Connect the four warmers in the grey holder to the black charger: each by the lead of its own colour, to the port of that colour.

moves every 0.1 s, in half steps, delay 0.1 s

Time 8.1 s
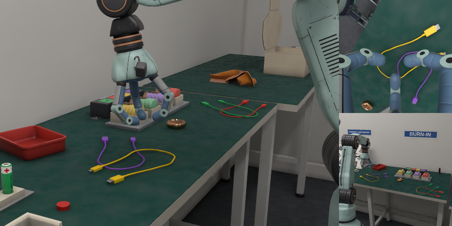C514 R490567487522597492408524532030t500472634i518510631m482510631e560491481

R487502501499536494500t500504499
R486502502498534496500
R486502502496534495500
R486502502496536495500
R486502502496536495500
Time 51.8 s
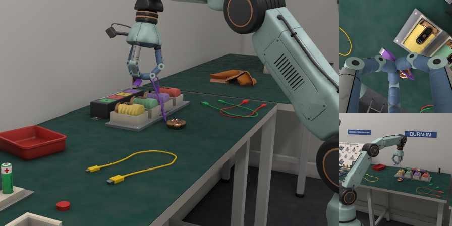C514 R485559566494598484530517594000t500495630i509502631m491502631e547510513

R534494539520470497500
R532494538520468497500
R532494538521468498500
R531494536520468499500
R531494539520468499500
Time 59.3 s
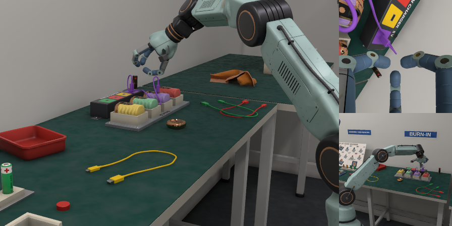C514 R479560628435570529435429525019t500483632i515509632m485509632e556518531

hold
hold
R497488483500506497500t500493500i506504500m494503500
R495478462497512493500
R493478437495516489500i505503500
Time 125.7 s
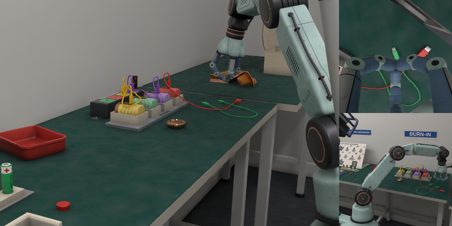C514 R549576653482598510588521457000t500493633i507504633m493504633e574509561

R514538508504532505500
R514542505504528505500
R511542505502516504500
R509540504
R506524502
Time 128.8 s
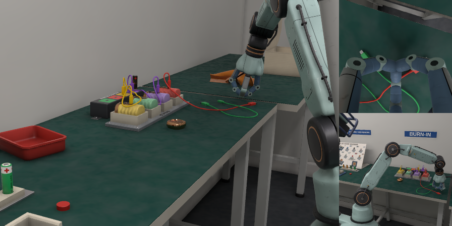C514 R563587647480597516575526439000t500495632i506504632m495504632e577502554

R487490501505508506500t500501495i494498492m505497492
R477484498511516513500t500488499i507506498m493505498
R472486498514522515500t500479501i516511501m484510501
R471492499516524516500t500480504i516511503m483511503
R471500499518524515500t500489502i512507503m488507503
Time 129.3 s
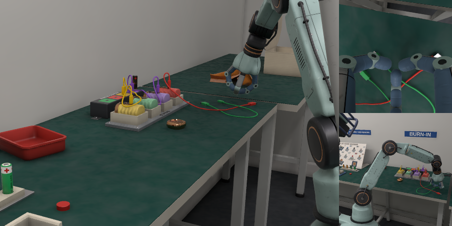C514 R557584647473592529561540432027t500477632i517512632m483511632e576499547

R472506498520522514500i505502501
R474512499516520512500m499500500
R477516498513518509500t500501500i500499500m500499500
R487510498508510506500
hold
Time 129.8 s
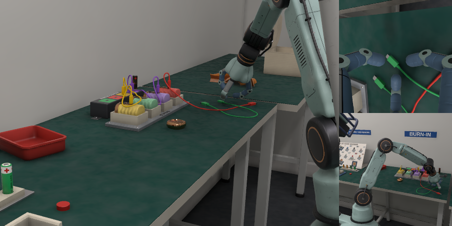C514 R551587647471584546545554429036t500474632i522514633m478514633e574496541

Rt500501500i499499500
Rm501499500
R500502500t500505500i496497500m504497500
R496506499i496497500
R490512497500502500500t500504500i496497500m504497500
R488514496500504500500t500503500i496497500m504497500
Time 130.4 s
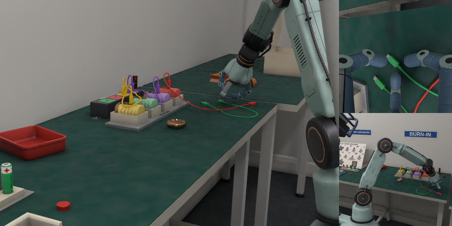C514 R550588647471584546545555429027t500479632i518511633m481511633e573496541

R491514496t500503500
R492516497500502500500t500501500i499500500m501500500
R494518498500502500500t500504497i493496495m507496495
R496516499t500499500i499499500m501500500
R498514499t500505498i493496496m507496496
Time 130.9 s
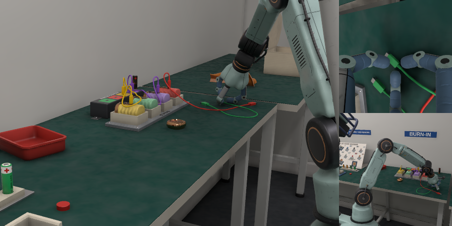C514 R548592647472584547543554428016t500483631i513508631m487508631e572497542

Rt500498501i502501502m498501502
R500508500t500500501i503503502m497503503
Ri505505504
Rm495505504
Rt500505500i499501503m501501503
Ri497500502m502500502
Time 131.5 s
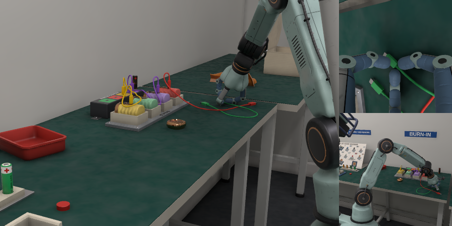C514 R548593646472584547543554428013t500483632i513506632m488506631e572497542

Rt500505500i497499501m503500501
Rt500505500i495499500m505499500
Rt500504500i495499500m505499500
Rt500504500i495499500m505499500
Rt500504500i495499500m505499500
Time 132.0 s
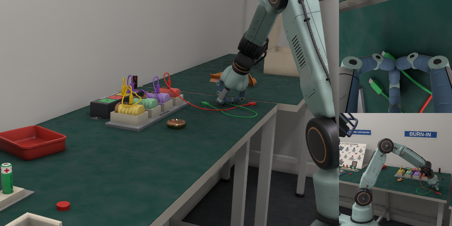C514 R548593646472584547543554428003t500491632i509503633m491503633e572497542

Rt500503498i494498496m506499496
Rt500511491i484492485m516493486
Rt500517484i475488473m524488474
Rt500519484i473486470m527487471
hold
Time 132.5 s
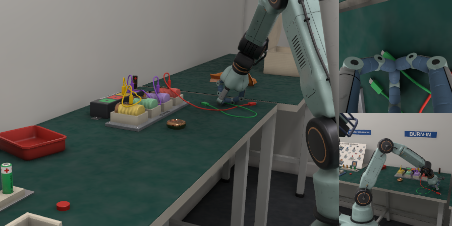C514 R548593646472584547543555428000t500493631i508503633m492503632e572497542

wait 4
R499510502
hold
R499508502
R499504502
R500500500
R501494498
R502486497
R502480494
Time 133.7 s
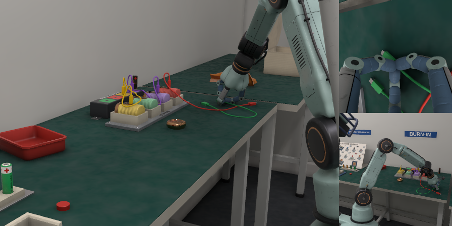C514 R548592646472584547543554428000t500493631i508503633m492503633e573496541

R502478494
R505474493
R506470495
R505468493
R505472493
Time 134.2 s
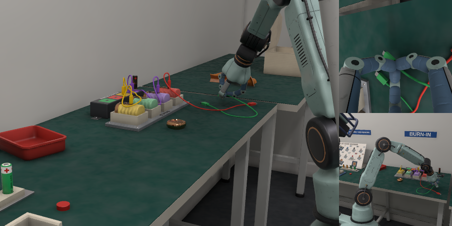C514 R549585644472584547543555428000t500494631i508503633m493503633e574494537

R503482495
hold
hold
hold
R496480495497492498500
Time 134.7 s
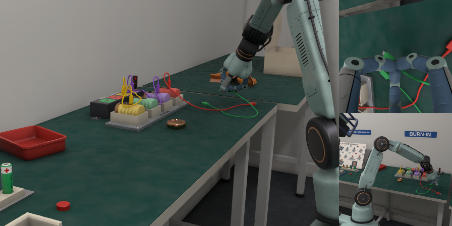C514 R550582643472584547543555428000t500494631i508503633m493503633e574493535

R491460491495484497500
R489454487493476495500
R489458485491468491500
R487464484491466491500
R484470481491464491500
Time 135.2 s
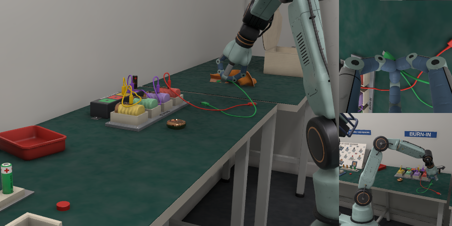C514 R547571639468588534562547437000t500494631i508503633m493503633e575493534

R482476480493464490500
R483480478493466490500
R482482477493466490500
R482486477494464488500
R482488477495464489500
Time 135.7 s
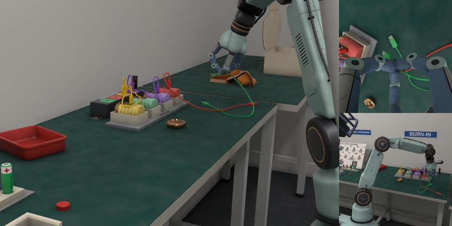C514 R542566633469593518584536460000t500494631i508503633m493503633e574494537

R482488477495464489500
R485492477496466488500
R485494477496466488500
R482494477499464487500
R483496478499464487500
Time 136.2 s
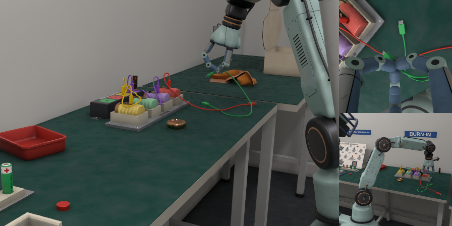C514 R538563626476597506596525490000t500494631i508503633m493503633e572495538

R485496477499466487500
R483496478501466488500
R482496477503464490500
R483496478503466490500
R483496478504466488500
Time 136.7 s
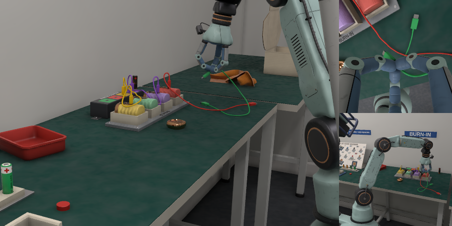C514 R533562620486599501597513522000t500494631i508503633m493503633e570495537

R484498481504464488500
R484498481505464489500
R482496480505466489500
R482496480507466490500
R483496483507464490500
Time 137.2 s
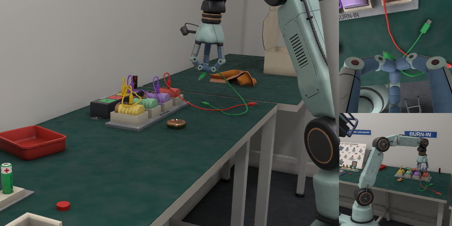C514 R529562614496600504585501553000t500494631i508503633m493503633e568495533

R483496483509466491500
R483498483509466491500
R483498483509464491500
R483498486510464493500
R482496485512466494500
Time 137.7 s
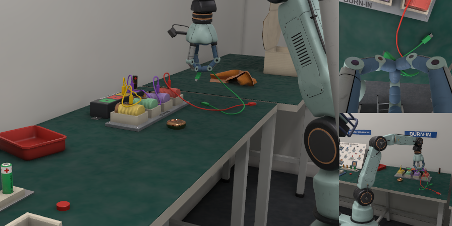C514 R525561610502599512562489578000t500494631i508503633m493503633e568493528

R480496486511466495500
R482498487511466495500
R482498487511466495500
R480498486512464496500
R481496489511464498500
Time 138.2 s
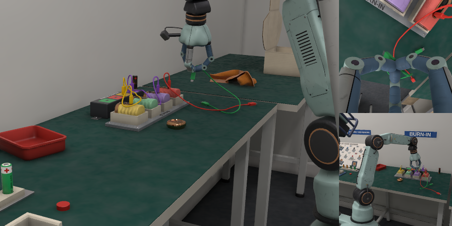C514 R519560607500597524533478592000t500494631i508503633m493503633e569491522

R482496487511466498500
R481498489513466499500
R478498489514464500500
R478498489512464501500
R479498488510466503500
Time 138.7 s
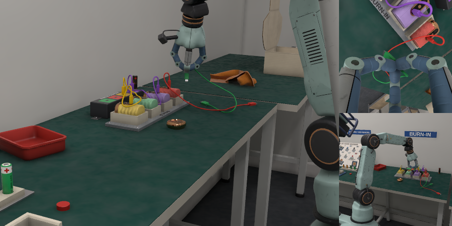C514 R514559604491594534502466594000t500494631i508503633m493503633e573488516

R480498491512466504500
R480496491512464504500
R477498491512464504500
R477498491511466505500
R477498491511466505500
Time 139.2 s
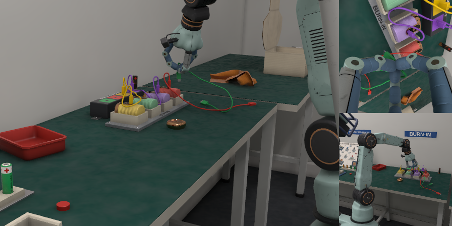C514 R507559602476589539473455585000t500494631i508503633m493503633e576487512

R477496491510466507500
R474496489510464507500
R474498489510464507500
R473500490509464509500
R471500489507466510500
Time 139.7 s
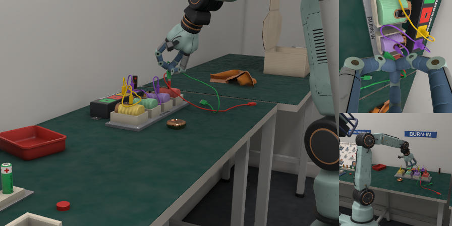C514 R500558599458583536450445568000t500494631i508503633m493503633e578486510

R468500490509466511500
R465502487507464510500
R463506486507464510500
R462514485505468511500
R462520485503474510500
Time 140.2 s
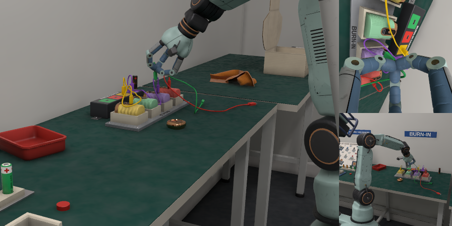C514 R489559595440576525438436546000t500494631i508503633m493503633e576487512

R469528488504484505500
R481534492
R491522496
R498510499
hold
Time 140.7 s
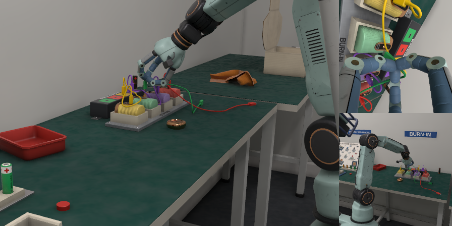C514 R484565593437574522437434540000t500494631i508503633m493503633e574488515

hold
hold
R499506502500502500500
R499512502500504500500
R497516500502504501500
R498516499502504501500
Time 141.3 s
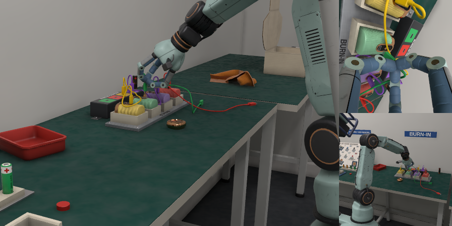C514 R484567593437574524438434541000t500494631i508503633m493503633e573488515

R500512500
R500508500
R500506500
R500506500
R500506500
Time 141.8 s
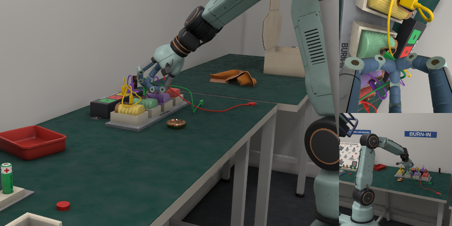C514 R484570593437574525438433542000t500494631i508503633m493503633e573488516

R500508500
hold
hold
R500508500
R503514500
R503518500
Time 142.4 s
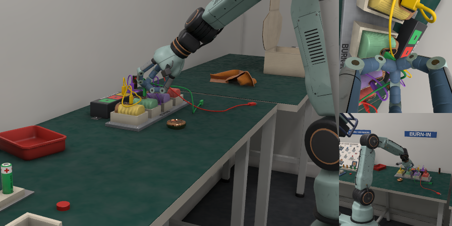C514 R484571593437573525439433542000t500494631i508504633m493504633e573488516

R500522500t500519483m526485470
R497524500
R498522499
hold
hold
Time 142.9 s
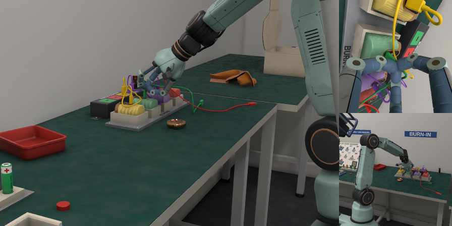C514 R485572593437573526439433541000t500495631i508505633m493505633e573488516

R497514500
R497506500
R497504500
R499502502
Ri472484469m527484470
hold
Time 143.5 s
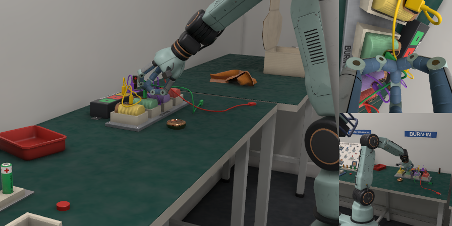C514 R485572593437574525438433542000t500495632i508504633m493504633e573488516

hold
R499502502t500516485i474485472m524486473
R499500502t500506493i486492486m513492487
Rt500492500i501501496m498501497
R500498500t500488501i507505499m492505500
R507490497t500488502i509507500m491506500
R513480495t500493502m492506502
R520470492t500498500i503502501m497502501
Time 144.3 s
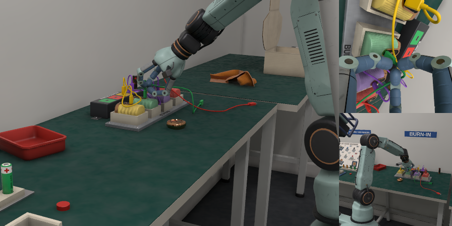C514 R486570593437574525438433542017t500483632i514508632m486508632e574488515

R524460490
R525454488
R523458492
R512474496
hold
